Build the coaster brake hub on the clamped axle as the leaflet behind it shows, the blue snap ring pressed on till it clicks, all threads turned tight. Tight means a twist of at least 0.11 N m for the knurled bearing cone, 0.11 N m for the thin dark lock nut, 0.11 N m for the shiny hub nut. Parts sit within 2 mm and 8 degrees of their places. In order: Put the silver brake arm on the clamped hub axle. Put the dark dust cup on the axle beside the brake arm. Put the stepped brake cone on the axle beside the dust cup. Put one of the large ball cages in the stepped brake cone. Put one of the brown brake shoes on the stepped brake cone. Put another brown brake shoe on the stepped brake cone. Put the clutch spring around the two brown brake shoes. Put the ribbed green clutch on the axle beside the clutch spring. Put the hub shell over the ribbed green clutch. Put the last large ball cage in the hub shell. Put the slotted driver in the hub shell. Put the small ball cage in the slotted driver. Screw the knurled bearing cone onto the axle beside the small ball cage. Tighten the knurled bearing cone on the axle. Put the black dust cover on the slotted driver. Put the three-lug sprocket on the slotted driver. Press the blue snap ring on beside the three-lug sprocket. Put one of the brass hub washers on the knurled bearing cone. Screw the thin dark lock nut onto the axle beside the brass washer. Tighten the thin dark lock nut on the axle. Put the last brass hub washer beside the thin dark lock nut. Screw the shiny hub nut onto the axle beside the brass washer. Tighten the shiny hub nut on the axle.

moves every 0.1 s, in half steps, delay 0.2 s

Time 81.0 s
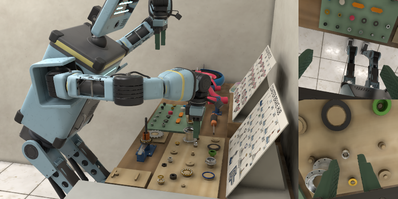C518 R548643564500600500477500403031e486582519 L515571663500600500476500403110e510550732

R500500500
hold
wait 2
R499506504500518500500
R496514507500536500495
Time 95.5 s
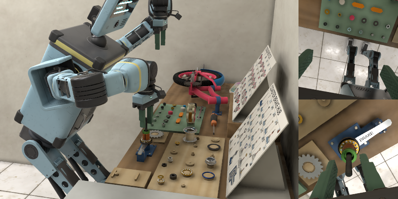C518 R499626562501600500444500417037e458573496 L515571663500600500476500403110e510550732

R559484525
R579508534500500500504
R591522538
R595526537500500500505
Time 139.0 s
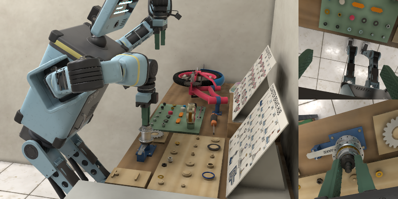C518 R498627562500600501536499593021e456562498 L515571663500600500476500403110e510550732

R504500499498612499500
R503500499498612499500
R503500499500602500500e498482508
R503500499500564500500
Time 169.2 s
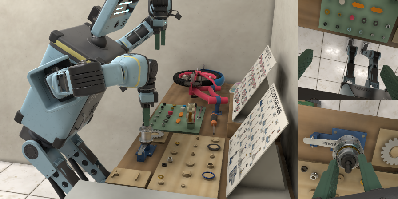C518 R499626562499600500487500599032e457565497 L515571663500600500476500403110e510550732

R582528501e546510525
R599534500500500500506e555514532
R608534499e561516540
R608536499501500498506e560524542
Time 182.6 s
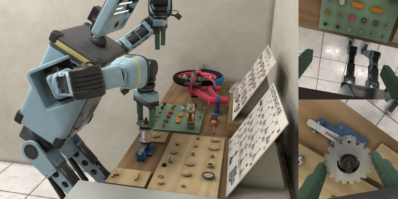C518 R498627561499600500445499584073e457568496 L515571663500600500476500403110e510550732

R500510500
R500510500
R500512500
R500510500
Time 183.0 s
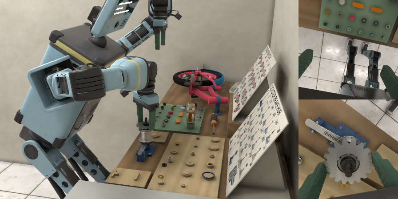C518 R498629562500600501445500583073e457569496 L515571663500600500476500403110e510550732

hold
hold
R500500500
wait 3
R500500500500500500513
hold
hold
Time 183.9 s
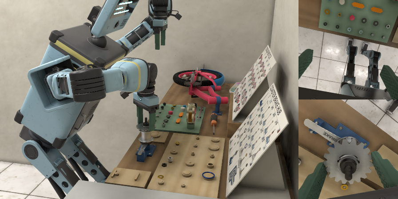C518 R498630562500600501445500583073e457570496 L515571663500600500476500403110e510550732

hold
R500490500
R500466500
R503444499
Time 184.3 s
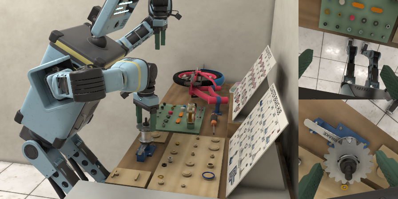C518 R498630562500600501445499583086e457570496 L515571663500600500476500403110e510550732

R506428496
R512434487500500500497
R528466471
R544502453500500500495e495506496
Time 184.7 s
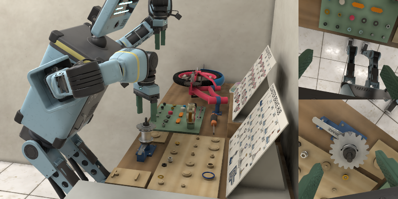C518 R500616560500600501445500583083e455565497 L515571663500600500476500403110e510550732

R560528437e499516496
R569540430498500499496
R572548426
R572548426498500499496
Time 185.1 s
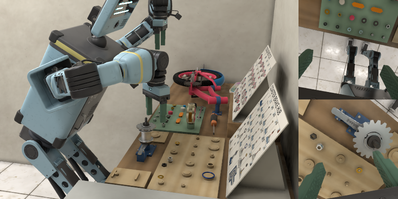C518 R510619550500600501445499583074e454566496 L515571663500600500476500403110e510550732

R572548425
R572548425501500498496e521522507
R572548426e529516514
R574546427498500499495e536522518
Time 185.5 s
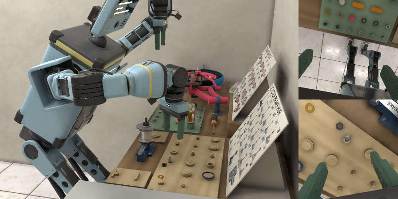C518 R525629534500600500445499583066e458573496 L515571663500600500476500403110e510550732

R574546427e541526522
R571544428499500497497
R566544433
R556536444
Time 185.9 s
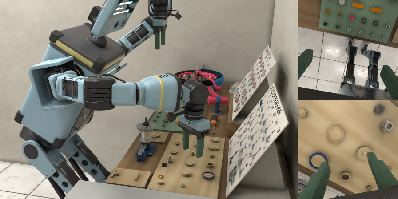C518 R543640517500600501445499583058e467579501 L515571663500600500476500403110e510550732

R539524462
R521514480
R511504493
hold
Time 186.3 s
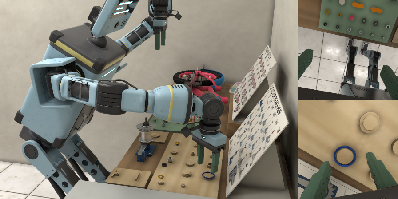C518 R551645508500600501445499583058e474583506 L515571663500600500476500403110e510550732

R502500501
hold
R500506500500500500493
R498522499
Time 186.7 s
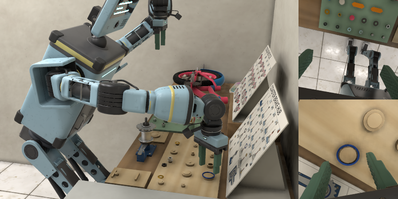C518 R552646508500600500445500583058e474583506 L515571663500600500476500403110e510550732

R498532499499500502500
R500528500
R502518501
R500508500
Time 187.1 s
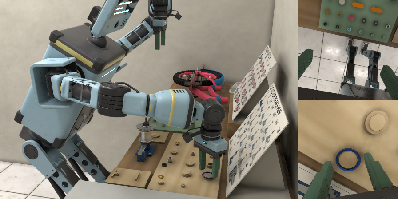C518 R551650508500600500445500583051e475585506 L515571663500600500476500403110e510550732

hold
hold
R500500500500500500460
R500500500500500500460
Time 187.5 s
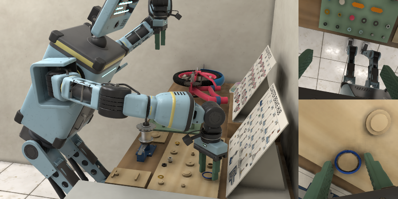C518 R552652508500600500445500583051e475586507 L515571663500600500476500403110e510550732

R500500500500500500460
R500500500500500500490
R500500500500500500490
R500500500500500500490
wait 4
R500474500
R497448501
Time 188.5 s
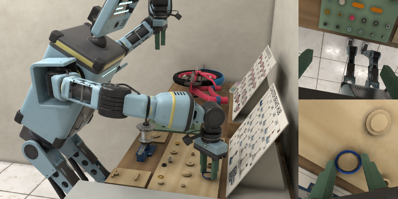C518 R552652508500600500445500583040e475586507 L515571663500600500476500403110e510550732

R490438512
R478446524500500500500
R459454543
R441462561e456470467
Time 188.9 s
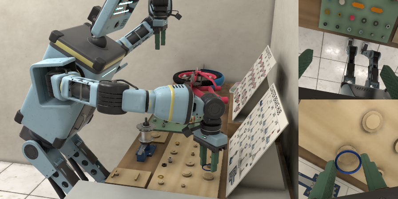C518 R551643509500600500445500583040e474582506 L515571663500600500476500403110e510550732

R431466570e453470470 Le497496501
R428466574
R428468575
R430466574
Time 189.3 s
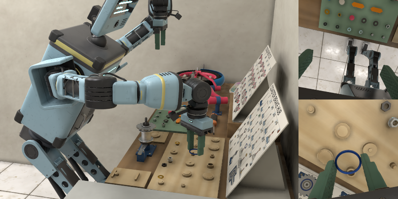C518 R537634522501600499445501583040e462575498 L515571663500600500476500403110e510549732

R430466574
R428466574
R428466574e484478497
R430466574e489474501
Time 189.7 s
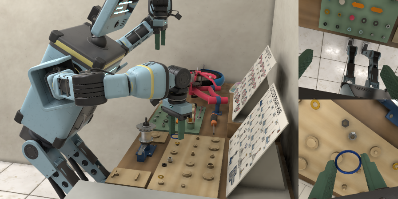C518 R522626538500600499445501583040e457571495 L515571663500600500476500403110e510549732

R430466574e494472504
R431466572e499472508
R440474563e503476509
R455486549
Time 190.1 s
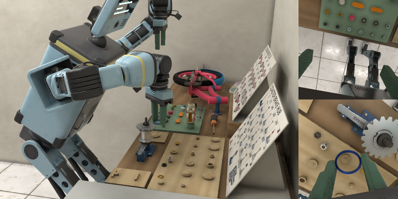C518 R509620551500600499445501583040e455567496 L515571663500600500476500403110e510550732

R476514528
R493542510502500501500
R499554502
R500548500
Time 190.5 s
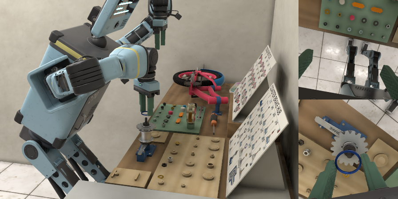C518 R499619562500600499445501583040e457565497 L515571663500600500476500403110e510550732

R500528500
hold
R500500500
hold
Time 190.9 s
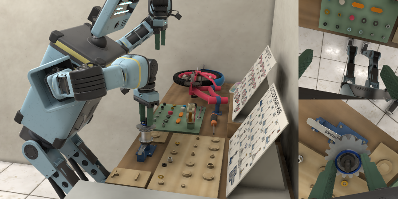C518 R499627562500600500445500583040e457568497 L515571663500600500476500403110e510550732

R500500500
R500504500
R498508499
R499510497
R501510498
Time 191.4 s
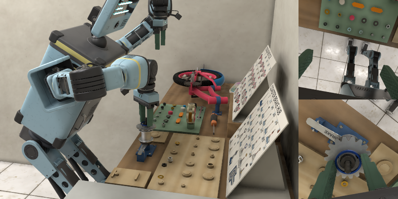C518 R499628562500600500445500583040e457569496 L515571663500600500476500403110e510550732

R500510500
R500510500
R500512500
R500516500
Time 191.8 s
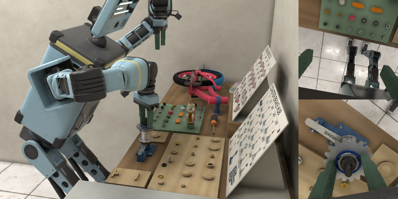C518 R499629562500600500445500583040e457570496 L515571663500600500476500403110e510550732

R498520499e502504501
R498522499e502504501
R498522499e502502501
Re504506501
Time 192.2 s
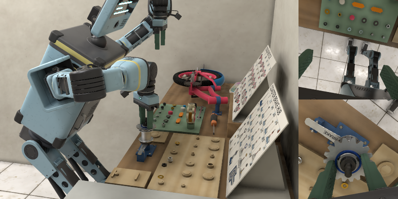C518 R499629562501600500445500583040e457569496 L515571663501600500476500403110e510549732

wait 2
R498516499
R498508499
R498502499
R498496499
